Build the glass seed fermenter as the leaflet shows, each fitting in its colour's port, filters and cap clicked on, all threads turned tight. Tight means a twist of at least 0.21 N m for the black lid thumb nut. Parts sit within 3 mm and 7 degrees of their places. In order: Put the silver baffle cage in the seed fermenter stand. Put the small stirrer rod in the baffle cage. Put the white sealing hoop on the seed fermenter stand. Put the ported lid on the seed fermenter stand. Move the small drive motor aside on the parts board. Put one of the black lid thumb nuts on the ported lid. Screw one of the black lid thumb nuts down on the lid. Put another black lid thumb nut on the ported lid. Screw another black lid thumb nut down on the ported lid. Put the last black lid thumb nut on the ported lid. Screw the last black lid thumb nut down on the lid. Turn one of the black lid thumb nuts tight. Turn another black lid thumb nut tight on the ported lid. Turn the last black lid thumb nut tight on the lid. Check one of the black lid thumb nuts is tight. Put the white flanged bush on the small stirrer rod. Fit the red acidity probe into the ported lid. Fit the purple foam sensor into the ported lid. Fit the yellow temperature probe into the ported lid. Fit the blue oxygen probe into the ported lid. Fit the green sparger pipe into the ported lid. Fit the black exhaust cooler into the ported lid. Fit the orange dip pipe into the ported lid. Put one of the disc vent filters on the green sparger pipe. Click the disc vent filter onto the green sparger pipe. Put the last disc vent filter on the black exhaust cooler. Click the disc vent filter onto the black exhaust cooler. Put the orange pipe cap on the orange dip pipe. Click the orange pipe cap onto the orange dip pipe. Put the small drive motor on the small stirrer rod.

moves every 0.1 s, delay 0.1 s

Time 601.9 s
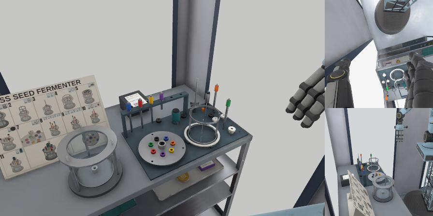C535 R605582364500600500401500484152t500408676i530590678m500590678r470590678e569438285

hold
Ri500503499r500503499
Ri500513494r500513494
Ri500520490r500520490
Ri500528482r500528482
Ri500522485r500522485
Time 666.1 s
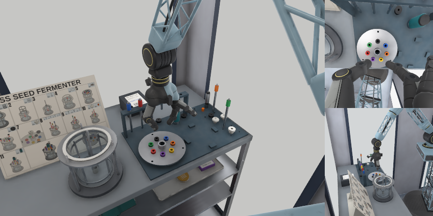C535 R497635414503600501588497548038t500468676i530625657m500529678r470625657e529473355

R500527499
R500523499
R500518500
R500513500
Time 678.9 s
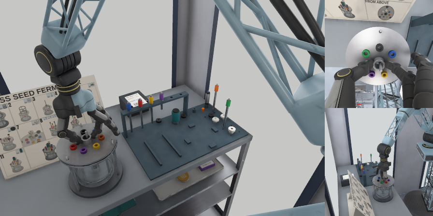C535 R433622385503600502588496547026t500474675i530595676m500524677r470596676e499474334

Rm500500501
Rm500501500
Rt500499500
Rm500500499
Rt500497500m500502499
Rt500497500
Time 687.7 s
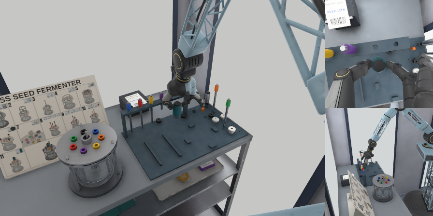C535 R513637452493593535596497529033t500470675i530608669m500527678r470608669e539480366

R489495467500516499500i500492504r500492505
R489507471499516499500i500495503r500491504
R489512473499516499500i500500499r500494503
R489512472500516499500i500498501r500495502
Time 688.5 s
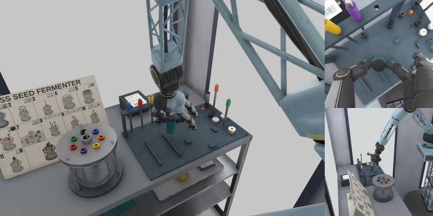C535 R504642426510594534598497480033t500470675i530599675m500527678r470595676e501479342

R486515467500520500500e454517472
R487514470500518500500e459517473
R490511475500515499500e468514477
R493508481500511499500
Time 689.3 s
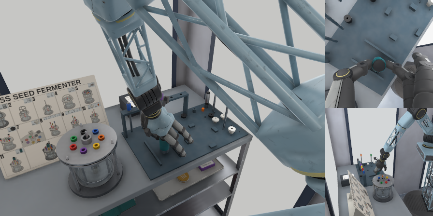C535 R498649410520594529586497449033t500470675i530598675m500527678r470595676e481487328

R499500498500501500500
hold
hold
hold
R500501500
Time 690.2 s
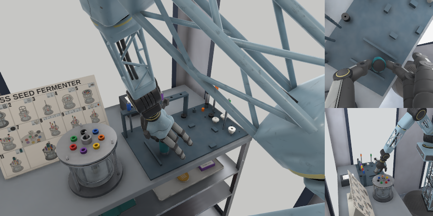C535 R497651410521594528585497448033t500470675i530598675m500527678r470595676e479489328

R500501499
hold
hold
hold
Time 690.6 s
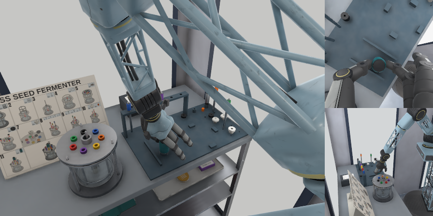C535 R497652409521594529585497448033t500470675i530598675m500527678r470595676e479489329

R500500500t500510497m500485495
Rt500500501m500499500
Rt500499500m500501500
hold
Rt500499500
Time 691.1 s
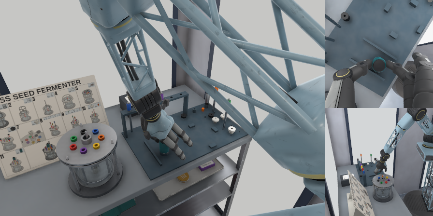C535 R497652409521594528585497448037t500469676i530598675m500529678r470595676e479489329

Rm500500499
Rt500495500i500502499m500504500r500502499
Rt500493500i500514492m500507500r500515492
Ri500516490r500517491
Rt500497500i500514491m500503500r500517490
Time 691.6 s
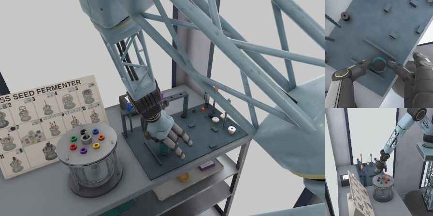C535 R497652409521594528585497448046t500464676i530606672m500533678r470602673e479489329

Ri500510492r500516489
Ri500511491r500513490
Ri500509492r500510492
Ri500507494
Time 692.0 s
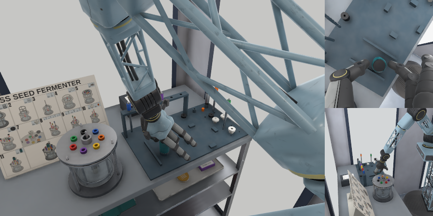C535 R497652409521594528585497448050t500462676i530620661m500535678r470621660e479489329

hold
hold
R498484497
R496468495
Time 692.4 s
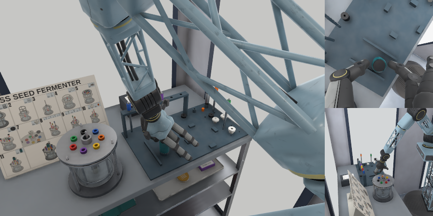C535 R497652409521594528585497448050t500462676i530624657m500535678r470624658e479489329

R498458500502499499500
R505462510503498498500
R515481528506495496500
R524501542509493494500
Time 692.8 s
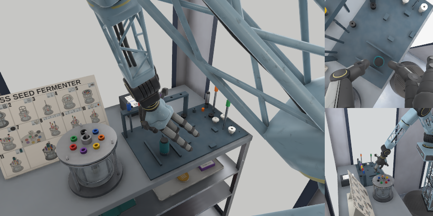C535 R498636411521592532586497450050t500462676i530625657m500535678r470624657e482481320

R528513549511492494500
R527515551512492494500
R529514550513492495500
R529515550513492495500
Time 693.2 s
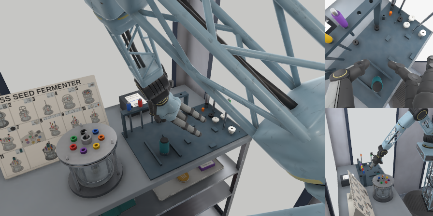C535 R507640428524586545591497458050t500462676i530625657m500535678r470624657e478490327

R527517549512492496500
R524520546510493497500
R518524541507495498500e496539529
R512526534
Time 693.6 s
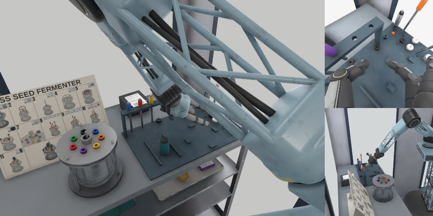C535 R518647451523576561595497468050t500462676i530625657m500535678r470624657e475507342

R506523524502499500500
R504517516
R503511510
R502507506
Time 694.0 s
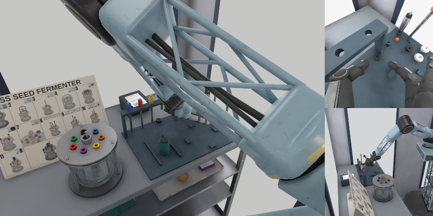C535 R521655460523575563595497469050t500462676i530625657m500535678r470624657e475516349

R501504504
R500502502
hold
hold
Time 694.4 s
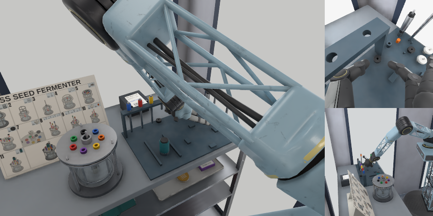C535 R521657462522574563595498469050t500462676i530625657m500535678r470624657e476517350

hold
R501507506t500502500m500499500
R502513512t500505500m500496500
R503515513
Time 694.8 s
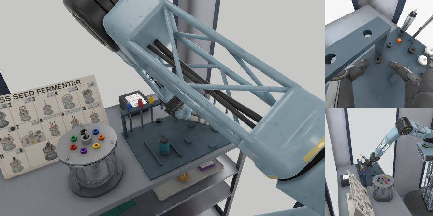C535 R521659464523574563595498469047t500464676i530625657m500534678r470624657e476520352

R502511510t500505500m500496500
R501507506t500505500m500496500
R501505504t500501500m500499500
R501504503t500506498i500497502m500492498r500498502
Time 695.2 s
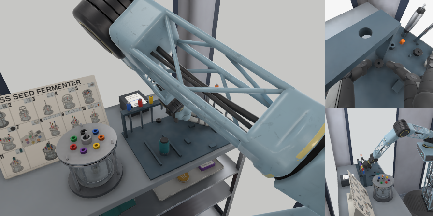C535 R522663467522574563595498469038t500469676i530625657m500530678r470624657e477523354

Rt500512497i500493506m500482495r500495504
Rt500518494i500493506m500473490r500493506
Rt500519494i500492506m500476491r500493506
R502502500t500496502i500505496m500510504r500504497
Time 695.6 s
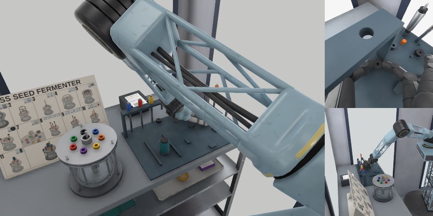C535 R521663467522574563595498469021t500474674i530617663m500518674r470620661e477524355

Rm500513505r500503497
Rt500494502m500514504r500509492
Rt500498501m500501501r500504496
Rt500502500i500498502m500490498r500502498
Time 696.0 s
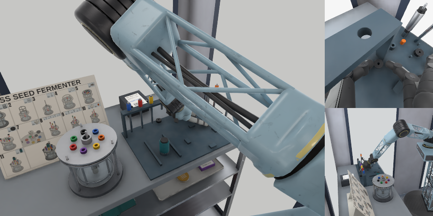C535 R522663467522574563595498469034t500473675i530624658m500530679r470623659e477524355

Rt500505499i500493506m500484496r500495504
Rt500506499m500486496r500492506
Rt500507499i500492506m500490497r500491507
Ri500492506m500493498r500491507
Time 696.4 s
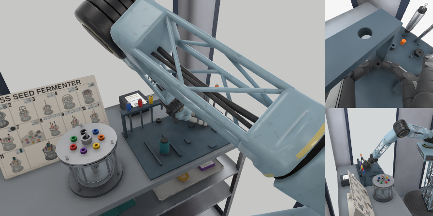C535 R522663467522574563595498469023t500473675i530618663m500519677r470618663e477523355

R500500499t500508498i500492506r500492506
R499491493i500492505
R497480485t500508498i500492505m500492498r500493505
R494468473i500494504
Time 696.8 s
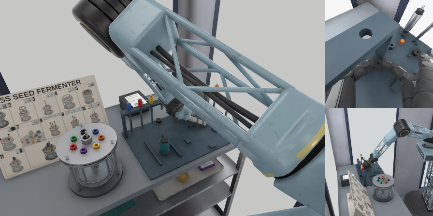C535 R521661466523575563595497469022t500475675i530608670m500520677r470609670e477522354

R493460466t500505499i500493504m500495499
R494454470t500505498m500493498
R493450477500500500500t500506498i500497501m500491497
R483454483500496499500t500507498i500497501m500490497
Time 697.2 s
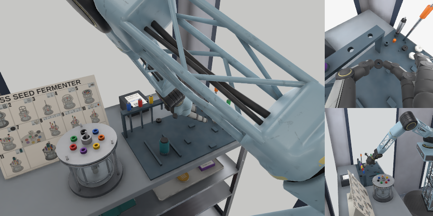C535 R519644454522574563595498469022t500475675i530601674m500521678r470606672e475507342

R471461483500492499500i500497501
R459473481500489500500t500507498i500496502m500489497e498474468
R454482478500487500500i500495502
R451487477500486500500
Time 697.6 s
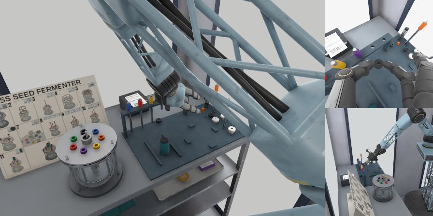C535 R506630446514574566598498481021t500476675i530598675m500520678r470606672e476493329

R450487477500486500500t500506498m500491497
R450486477500486500500t500507498m500490497
R449486477500485500500m500490496
R449487476499485500500t500506498m500491497e505484478
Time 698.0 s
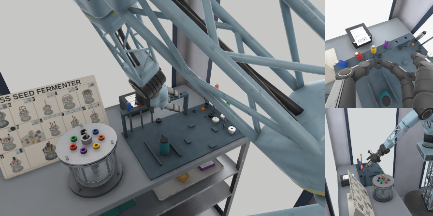C535 R486625436502574567600497501021t500476675i530594676m500520678r470606672e476486317

R450487477499485500500t500507498m500490497
R451486477500485501500
R450486477500486501500m500491497
R451487477500486500500m500490497
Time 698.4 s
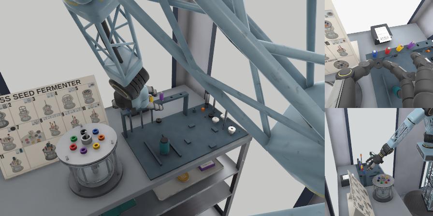C535 R465619426487574566598497522021t500476675i530594676m500520678r470606672e478479308

R450487477500485500500t500506498m500491497
R450487477500485501500m500493497
R450486478499485501500m500491497e511488494
R449486478499485500500t500507498m500490497e511489496
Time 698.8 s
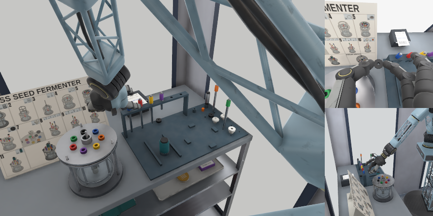C535 R442613415473574561590497543022t500476675i530594676m500521678r470606672e482473302

R451488478500486500500e511490500
R458491481500488501500e509493503
R467496485499490501500e505496505
R480505491499494501500e499502506
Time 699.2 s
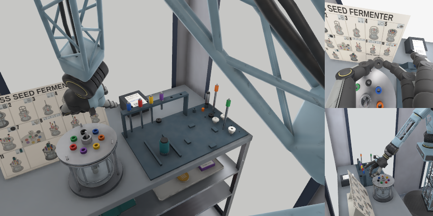C535 R424609407463574556581497558022t500476675i530594676m500521678r470606672e484471302

R492511496500497500500e495506505
R500512499500499500500t500506498m500492497e494507504
R501508500t500503499i500503499m500495498r500503498
R501504500i500507497m500496499r500506496
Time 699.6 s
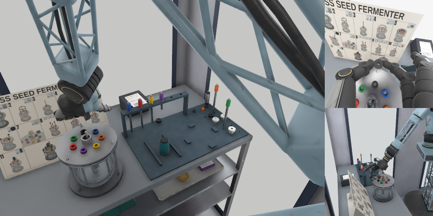C535 R422613406462574555580497560022t500476675i530595676m500521678r470606672e482473303

R501503500i500509496r500507495
Ri500508496r500507495
Ri500506496
hold
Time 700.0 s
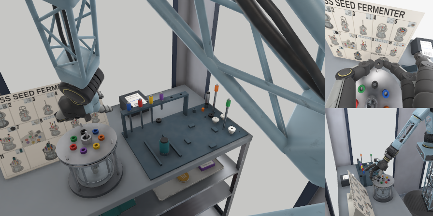C535 R422614406461574555580497560023t500476675i530603672m500522678r470610669e482473303

hold
R505503494
R508507488500500501500
R508509488i500502500r500504497
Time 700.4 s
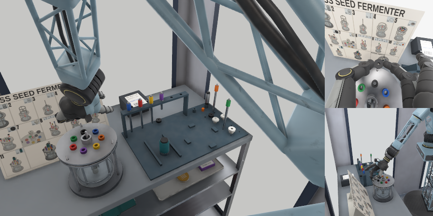C535 R423615405461574554580497560023t500476675i530606670m500522678r470611668e482473303

R504510494
R501510499
R500508500
R500506499i500502499
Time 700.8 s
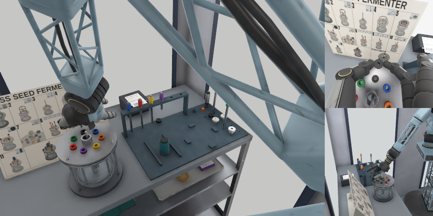C535 R424619402461574555580498560023t500476675i530608670m500522678r470613667e479475301

R500505500
R500504500i500503498
R501503500i500505496
hold
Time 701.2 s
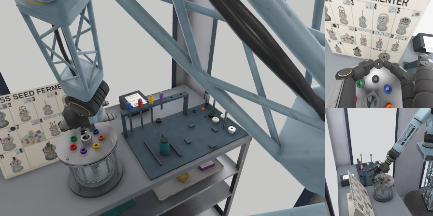C535 R424621402461574555580498560023t500476675i530611668m500521678r470613667e478477302

Rt500504499i500502499m500494498r500501499
R500501500499500500500i500496503m500493498r500500499
Rt500505498i500493505m500491497r500499501
R501501500t500506498i500495504m500490497r500499501
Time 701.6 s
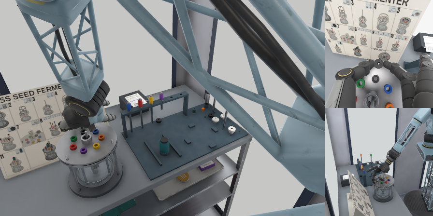C535 R424621402461574554580499560022t500476675i530611668m500521678r470609669e478476303

Rt500505499i500498501m500492498
Rt500502500i500502499m500498500
Rt500499500i500503498m500501500
Rm500501500
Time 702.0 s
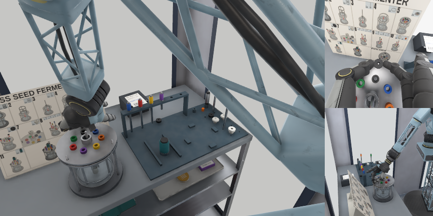C535 R424621402461574554580499560023t500475676i530606671m500521678r470610669e478476303

Rt500499500m500501500
Rt500499500m500501500
Rt500497500m500503500
Rt500494500i500505496m500506500r500505496
Rt500494500i500509493r500509493
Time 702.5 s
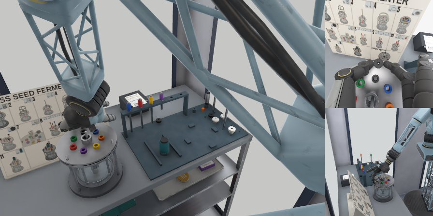C535 R424621402461574554580499560028t500473676i530611668m500524678r470610669e478476303

Rt500497500i500509492r500509493
Ri500509493r500510492
Ri500508493r500507494
R500499500i500508493r500505495
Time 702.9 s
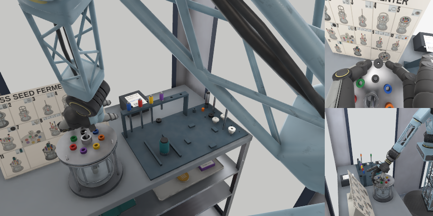C535 R424621402461574554580499560036t500469676i530617663m500528678r470619662e478476303

R499494500497500498500i500505496r500503497
R499490501493500495500i500504496
R500490502491500494500i500502498
R500493502491500493500
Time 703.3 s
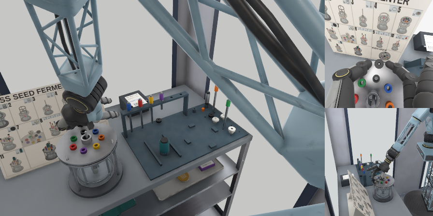C535 R424620402463578551580499560036t500469676i530623658m500528678r470624657e483474306

R498495501491499493500
R498496502490499493500
R500496503489500493500
R500496503488500493500e525502537
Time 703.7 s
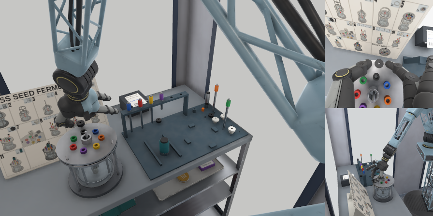C535 R424618403472588540580498560036t500469676i530625657m500528678r470624657e497469323

R498496502486499491500e518507533
R497496502484499490500
R497496503483499489500
R498497502484500489500
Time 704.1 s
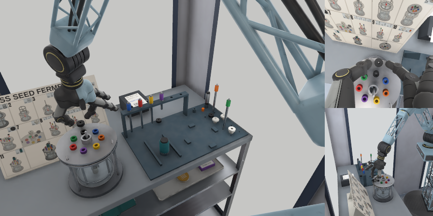C535 R423616403483595525579498561036t500469676i530625657m500528678r470624657e501472333

R498498502486500491500
R498499501488500493500
R500499502492500495500
R500499501495500496500
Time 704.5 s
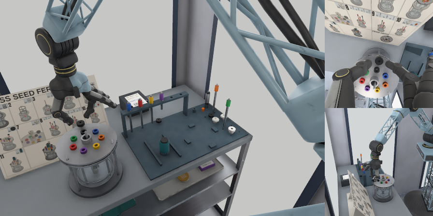C535 R423615404496600506579500561036t500469676i530625657m500528678r470624657e501479342

R500500500497500498500
R500500500498500499500
hold
hold
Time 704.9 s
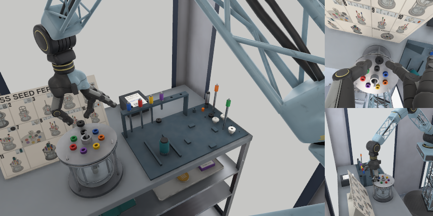C535 R423615404500600500579500561036t500469676i530625657m500528678r470624657e499482345

hold
R501500501500480500500t500503500m500496500
R501500502500460500500t500505500m500494500
R501499502499449500500
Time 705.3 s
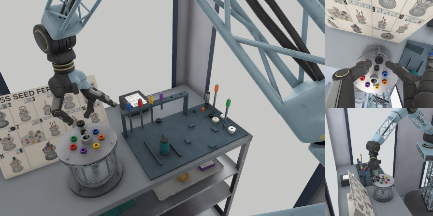C535 R423615404500600500568500574034t500470676i530625657m500527678r470624657e501483347

R500500501499449500500t500504500m500494500e516506519
R500500500500450500500t500504500m500494499
R500500500500450501500t500504500m500494499
R500499500500449501500t500504500m500495500
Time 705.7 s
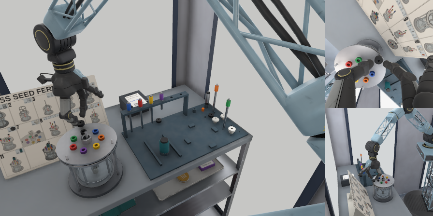C535 R423615404500600500511500599023t500474676i530625657m500521678r470624657e506484353

R500499500500449500500t500504500m500496500e516508518
R500500500500450500500t500504500m500496500
R500500500499450500500t500504500m500495500
R500500499499450500500t500504500m500495500
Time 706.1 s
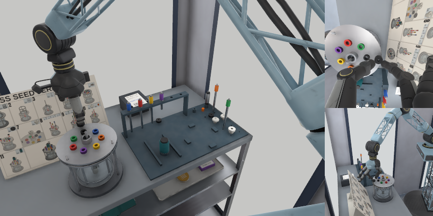C535 R423615404500600500436500577013t500479676i530625657m500515678r470624657e513488361

R500500499500450500500t500504500m500495500
R500500499500451501500t500504500m500495500
R500499500500452501500t500504500m500495500e514511516
R500500500500452500500t500504500
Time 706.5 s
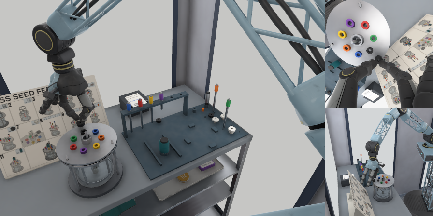C535 R423615404500600500403500525004t500483676i530625657m500510678r470624657e517491365

R500500500500452500500t500504500
R500500499500452500500t500504500
R501500499500452500500t500504500e512514514
R501500500500452500500t500505500
